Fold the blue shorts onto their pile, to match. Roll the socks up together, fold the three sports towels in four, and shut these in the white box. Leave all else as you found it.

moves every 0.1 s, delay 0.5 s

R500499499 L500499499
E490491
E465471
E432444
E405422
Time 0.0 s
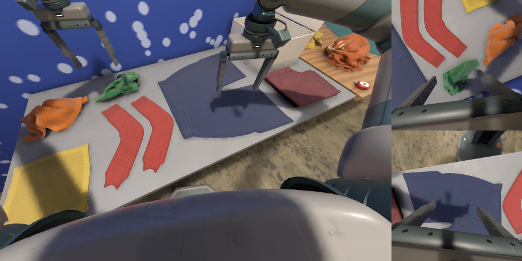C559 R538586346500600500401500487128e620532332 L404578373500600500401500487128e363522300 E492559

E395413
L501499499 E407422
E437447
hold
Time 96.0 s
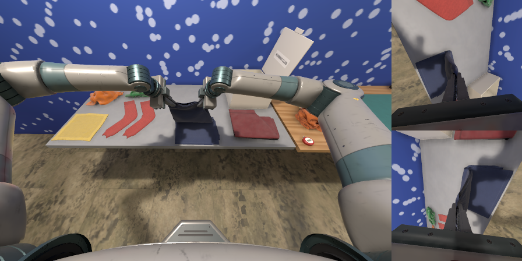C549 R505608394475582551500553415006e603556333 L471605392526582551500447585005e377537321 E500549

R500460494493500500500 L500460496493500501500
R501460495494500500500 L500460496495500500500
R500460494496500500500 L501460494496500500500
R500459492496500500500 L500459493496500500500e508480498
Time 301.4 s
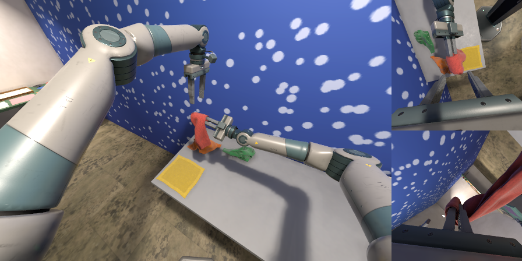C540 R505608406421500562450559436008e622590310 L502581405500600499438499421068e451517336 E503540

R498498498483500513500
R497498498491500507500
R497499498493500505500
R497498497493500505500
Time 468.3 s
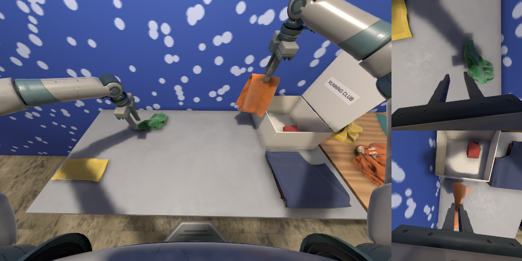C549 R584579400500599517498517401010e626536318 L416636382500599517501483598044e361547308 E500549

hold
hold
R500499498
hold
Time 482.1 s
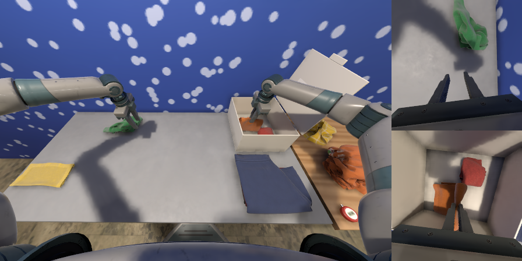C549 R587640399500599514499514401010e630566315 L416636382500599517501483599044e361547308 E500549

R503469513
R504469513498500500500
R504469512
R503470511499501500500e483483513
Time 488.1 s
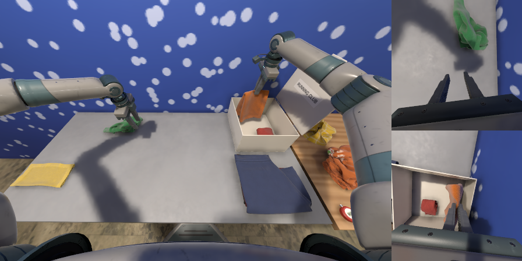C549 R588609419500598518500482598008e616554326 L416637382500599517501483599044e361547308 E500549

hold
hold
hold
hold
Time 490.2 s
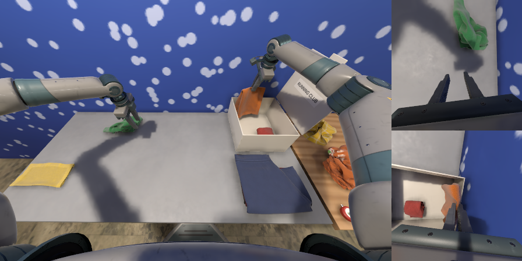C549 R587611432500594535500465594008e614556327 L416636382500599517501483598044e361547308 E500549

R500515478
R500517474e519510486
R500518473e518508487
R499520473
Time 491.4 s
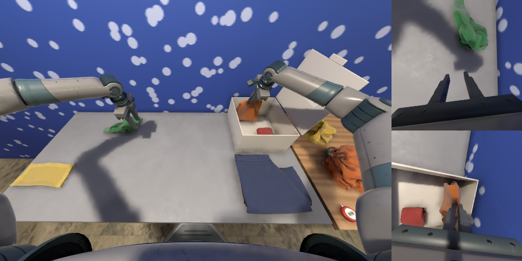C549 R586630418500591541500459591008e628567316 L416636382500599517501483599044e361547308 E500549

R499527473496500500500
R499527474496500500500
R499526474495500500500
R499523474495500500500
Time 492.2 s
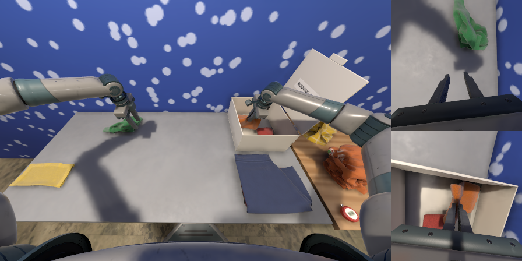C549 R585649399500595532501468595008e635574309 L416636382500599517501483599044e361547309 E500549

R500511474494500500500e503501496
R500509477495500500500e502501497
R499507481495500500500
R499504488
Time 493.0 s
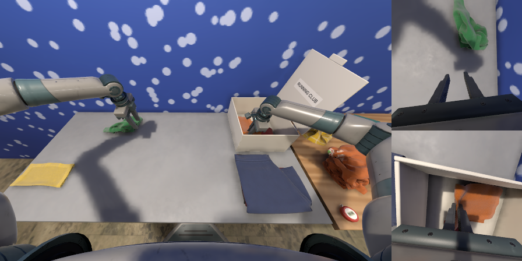C549 R584661382500598520500480598008e638577304 L416636382500599517501483598044e361547309 E500549

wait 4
R500499497500500500510
R500499495499500500516
R500499493
R500498493499500500512
R500498492499500500500
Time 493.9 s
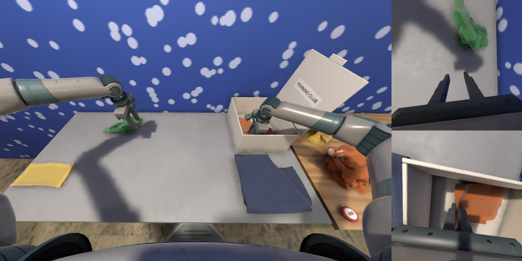C549 R584661381500598519500481598008e638578304 L416636382500599517501483599044e361547309 E500549

R500498492499500500512
R500499493498500500500
R500499493
R500497493498500500500
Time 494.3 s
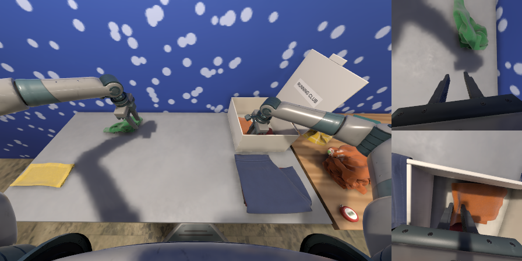C549 R584661379500598518500482598036e639578304 L416636382500599517501483599044e361547309 E500549

R500494492498500500500
R500489493497500500500
R500486493497500500500
R500483494497500500500
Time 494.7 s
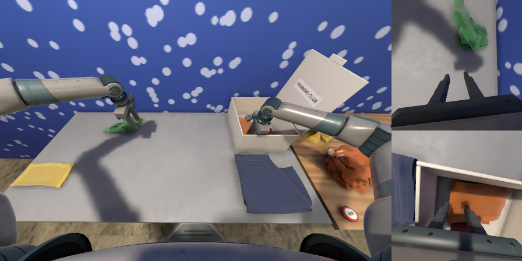C549 R584661377500599516500484599048e639577303 L416636382500599517501483599044e361547309 E500549

R500482495497500500500
R500479499
R500475503498500500500
R501470508498500500500e495485510
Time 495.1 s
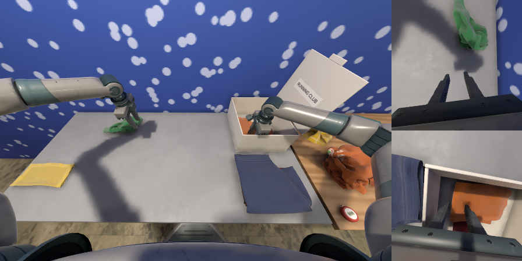C549 R584657375500599513500487599048e640576303 L416636382500599517501483599044e361547309 E500549

R501466513497500500500
R501463517
R502461519498500500500
R503462520
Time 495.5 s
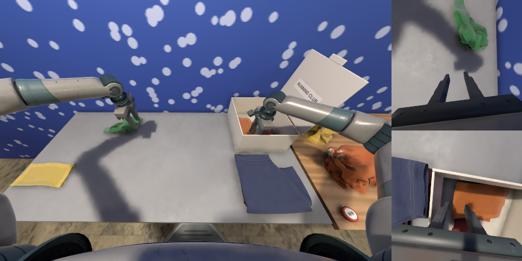C549 R584651374500599510500490599048e640573303 L416636382500599517501483599044e361547309 E500549

R502464518499500500500
R501469516499500500500
R501475513
R501485507
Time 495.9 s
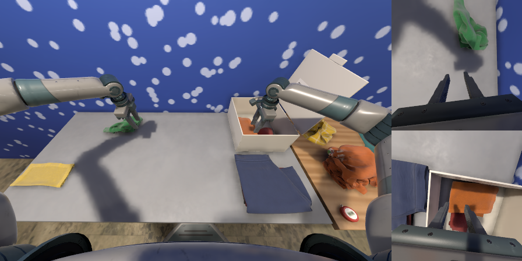C549 R585638380500600507500493600048e637567308 L416636382500599517501483599044e361547309 E500549

hold
hold
hold
R496498498500492499500 L503499499
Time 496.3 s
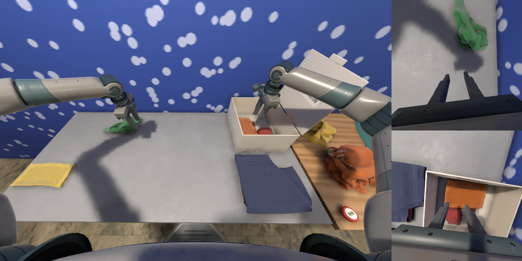C549 R586627387500600506500494600048e634562312 L416636382500599517501483598044e361547309 E500549

R491497498500484499500 L505500500
R488496497500479498500e493495507 L507500500
R487496496500477498500 L508501500500500499500
R487496496500477498500 L509500500
R487495496501477499497 L509501500
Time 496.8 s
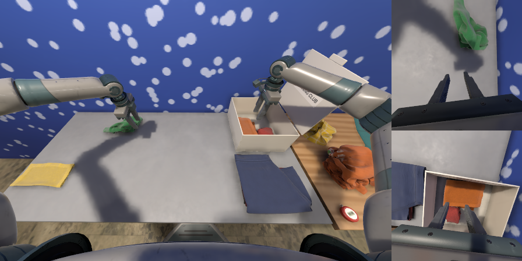C549 R586625387500600506500494600048e633561313 L416636382500599517501483598044e361547309 E500549

R488496497501478499497 L510500500500500499500
R488496497501478499497 L511501500
R488496497500478498500 L511501500500500499500
R488495496500477498500 L512501501500500499497
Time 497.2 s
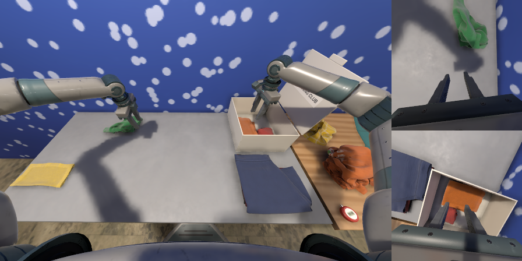C549 R582624387501600506474495596048e632560314 L419637382501599517501483599044e363547310 E500549

R487496496500477498500 L512501501
R487496496500477499500 L513501501500500499500
R487496496500478499500 L513501501
R488496496501478499500e495494505 L513500501500500499500
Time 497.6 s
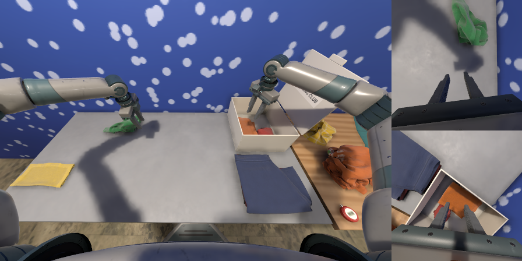C549 R577623386500600507448494585045e631560315 L422637383502599517501483599044e364548312 E500549

R488496496501478498500e494495506 L514500501e509502509
R488496496501478498500 L514501501499501498500e510500509
R487495497500478498500 L515500501
R488497496500477499500 L515502501
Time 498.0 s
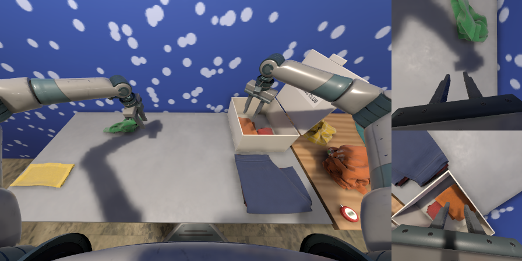C549 R573622385501600507426496567045e629559317 L427638383503599517501483599041e367549314 E500549

R487496496500477499500 L515501501500500499500
R487495496501477499500 L515501501
R487495496501478498500 L515501501500500498500
R487496497501478498497 L515501501
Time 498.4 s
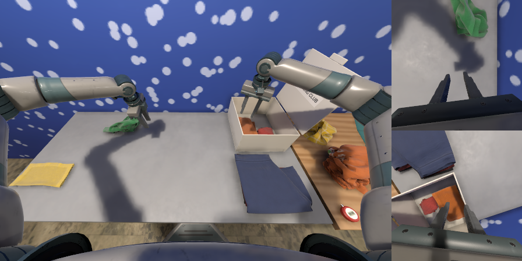C549 R568621384501600508410497544045e628557318 L432639384504599516501484599041e370549317 E500549

R486499498500478498500 L515502501
R484501500500477498500 L515502500500500499500
R482502501501477498500 L515502501
R482502501501477497500 L515501501500500498497
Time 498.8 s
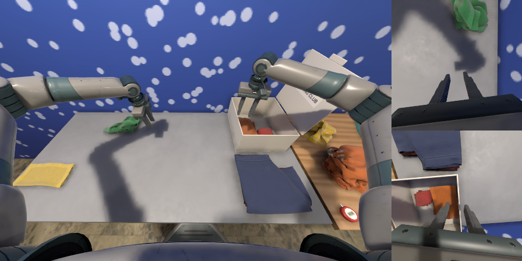C549 R563620383500600509401499516045e626557319 L437639385505599516501484599041e373549319 E500549

R482502501501477497500e487498509 L515501501500500498497
R481502501501477498500 L514501501
R482502501501478498500 L514501501500500499500
R481503501501478498500 L515501501500500499500
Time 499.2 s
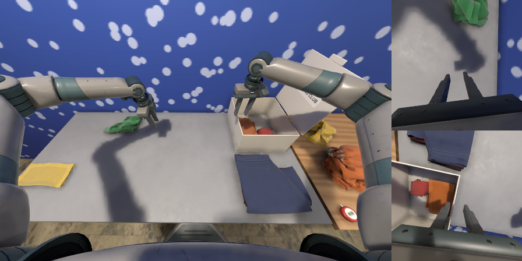C549 R558620383500600509401501488042e622557322 L443640385507599515501485599041e376551322 E500549

R482503501501477497500 L515501501
R482503501501477498497 L514501501500500499500e511501507
R482502501501477498500 L514501501500500499500e511501507
R482503501501478498500 L513501501500500498500e511501507
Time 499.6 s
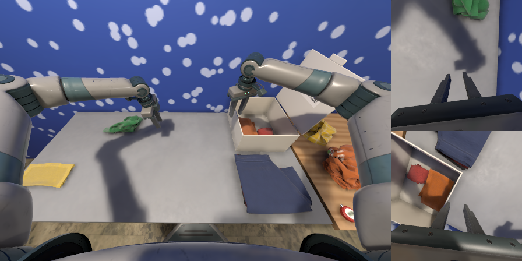C549 R552621384500599510408505460042e618557325 L448641386509598515501485599038e379552324 E500549

R479508502502479499500 L513501500e509504506
R477513502502480500500 L512500501e509504506
R476517502502481501500 L512500500500500499500e509504506
R476519502502481501500 L511500501
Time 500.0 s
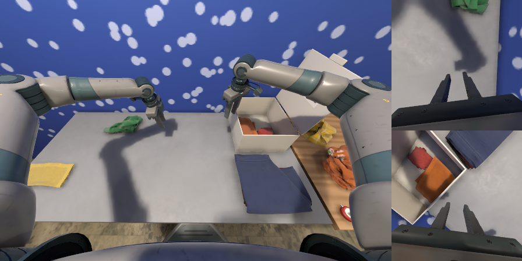C549 R545622384500599511424508436039e614557328 L453642387510598515500485599038e382552326 E500549

R476519503502482501500 L511501500
R476518503502482501497 L511501500500500499500
R476518502502481501500 L510500500
R476518502502481502500 L509500501
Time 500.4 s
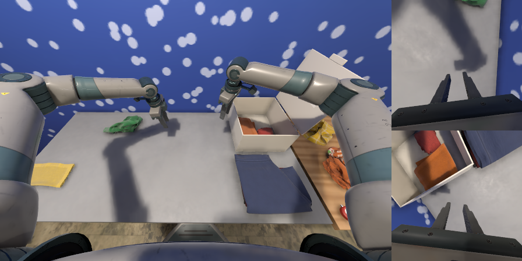C549 R537625386498599513443510418039e609559330 L458643388512598515500485599038e385552328 E500549

R476518502502481502500 L508500500500500499500
R476519502502482502500e484512505 L508500500
R476519502502482501500e483511505 L507500500
R478517502502483501500e483510505 L506500500
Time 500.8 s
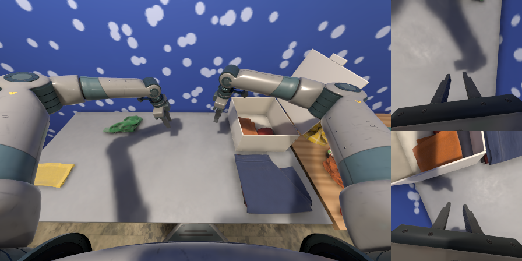C549 R528633387494599514464511407036e604564332 L462643388513598514500485599038e387553329 E500549

R485511501502488501500
R493505500 L502499499
hold
L501499498500501500500
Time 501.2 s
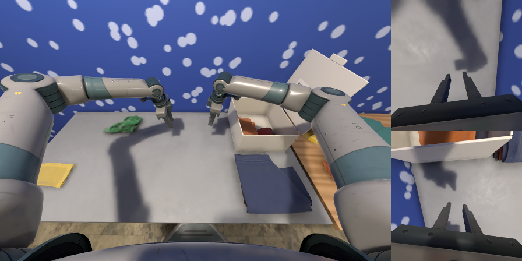C549 R519641388488598514489513401036e599568334 L465643389514598514500486599038e389554330 E500549

R500499499500500500500
R500499499 L500499499
hold
hold
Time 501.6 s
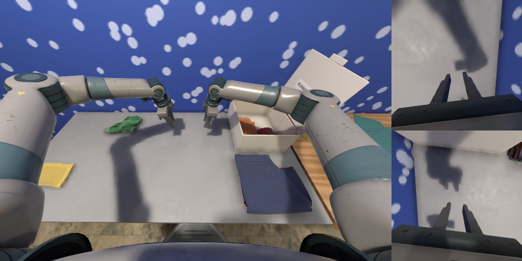C549 R515644389486598514500514401036e596570334 L466644389514598514500486599038e390554331 E500549

hold
hold
L500499498
hold
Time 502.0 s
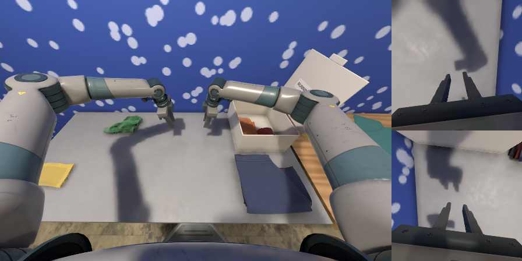C549 R515644389486598514500514401036e596570335 L466644389514598514501486599038e390554331 E500549

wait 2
B500502500
B500508500
B500516500
B500525500
L496499499 B500534499
B499542499
L498499499 B499549500
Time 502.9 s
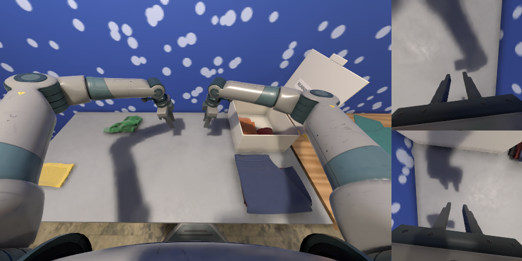C549 R514644389486598514500514401036e595570335 L465644388514598514501486599038e389554331 E500549

B499554500
B500559499
R500499499 B500564499
B500567499
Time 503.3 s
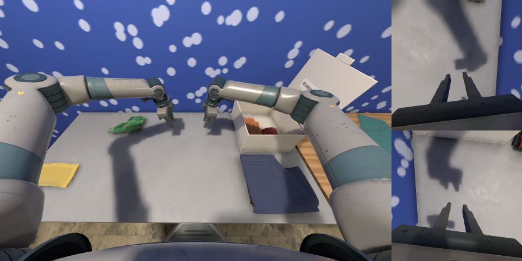C549 R514644389486598514500514401036e593570334 L465644388513598514501486599038e386554330 E500549

B499569499
B499571500
B499571500
B499569499
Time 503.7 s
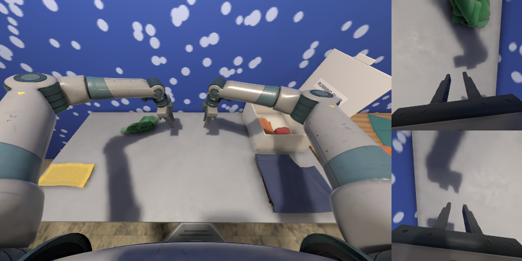C549 R514644389486598514500514401036e592570335 L465643389514598514501486599038e386554331 E500549

B499567499
B500564499
B500560499
B500554499
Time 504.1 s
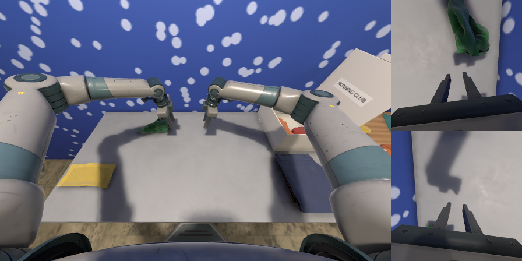C549 R515644389486598514500514401036e592569334 L466644388514598514501486599038e386554331 E500549

B499548500
B499541500
B500533500
B500525500
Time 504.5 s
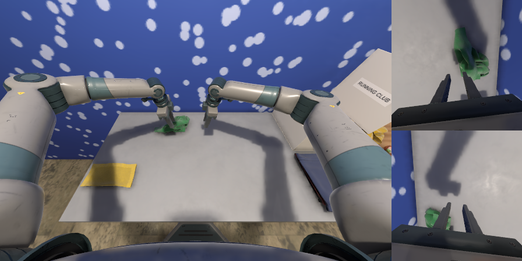C549 R515644389486598514500514401036e597569335 L466644389514598514501486599038e390554331 E500549

B500517500
B500508499
hold
hold
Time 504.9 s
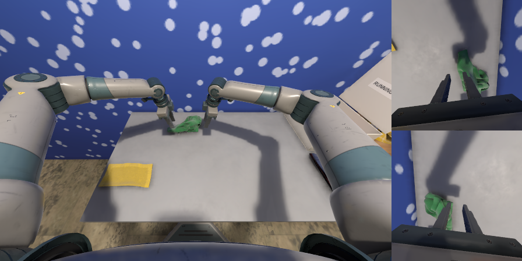C549 R515644389487598514500514401036e596569335 L466644388514598514501486599038e389554331 E500549

hold
hold
hold
hold
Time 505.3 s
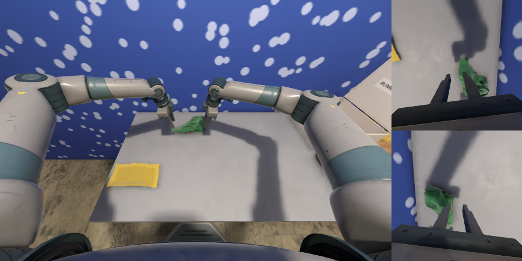C549 R515644389487598514500514401036e598570334 L466644389514598514501486599038e391554331 E500549

hold
hold
L500504503499500501497
L498510507497500502500
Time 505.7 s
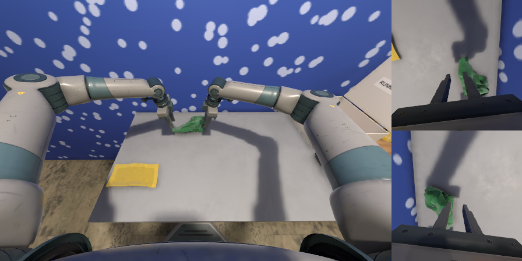C549 R515644389486598514500514401036e596569335 L466644389514598514501486599038e390554330 E500549

L497516512495499503500
L497518515494499504500
L497520517493499505500
L496522518493500505500
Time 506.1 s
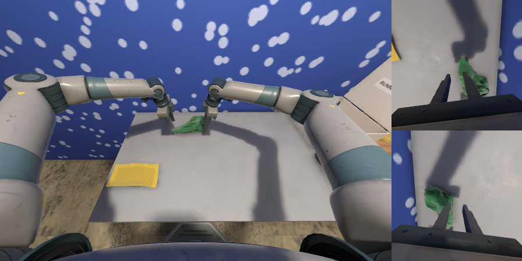C549 R515644389486598514500514401036e596569335 L466644389514598514501486599038e390554331 E500549

L496524519493499505500
L496523518494499505497
L497523516494499505500
L497521514495500504500
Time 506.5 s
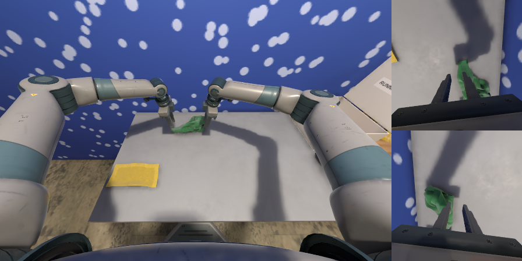C549 R515644389486598514500514401036e596569334 L465650393510599508500492600035e398559334 E500549

L498519510496500503500
L498517507
L499515503
L499514501500500501500
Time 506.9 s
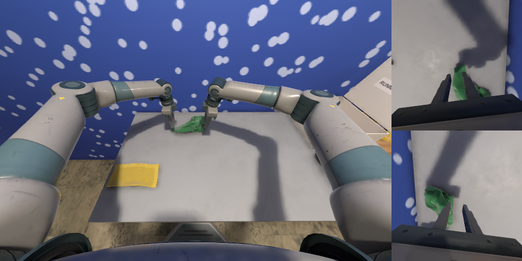C549 R515644389486598514500514401036e596569334 L463658400504600498500502600032e411566338 E500549

L499513500
L500512500e514508500
L500511499
L500509499
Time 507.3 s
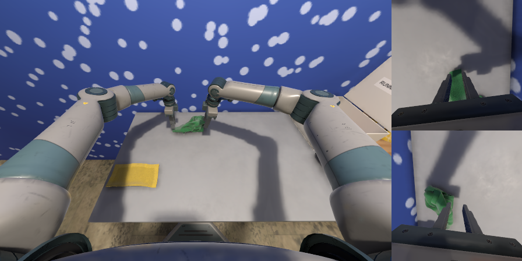C549 R515644389486598514500514401036e596569334 L462666404501600493499507600032e420572339 E500549

L500506498
L500504498501500500497
L500503498501500500508
L499503499501500500495
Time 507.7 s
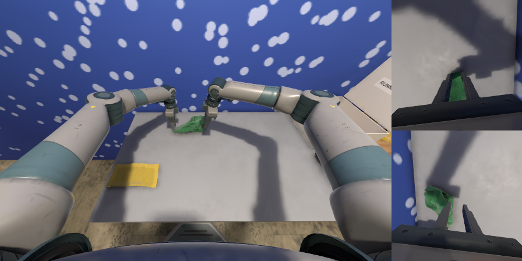C549 R515644389486598514500514401036e596569334 L462671405500600493500507600032e423574339 E500549

hold
L499503500500500500494
L500503501
L500503502500500501495
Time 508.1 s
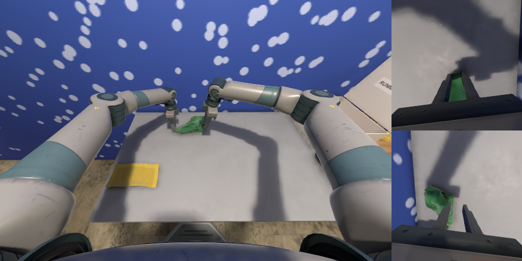C549 R515644389486598514500514401036e596570335 L462673405500600493499507600030e423575339 E500549

hold
L499503501501500501494
L499503501
L499504502501499500496
